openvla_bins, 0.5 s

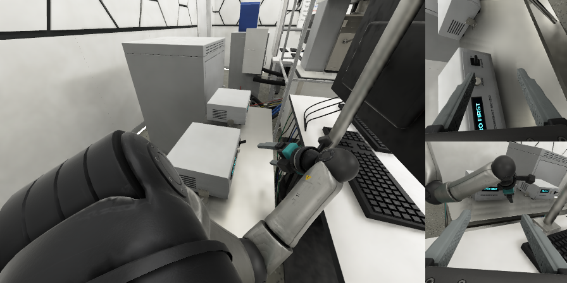R 379 167 228, -68 -30 67, 70 -54 47, 80. L 187 43 537, -27 -2 96, 62 76 18, 66. Camera 1227, 0 -80 -60

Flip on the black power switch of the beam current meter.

128 128 128 128 128 128 255 129 128 128 128 128 128 255
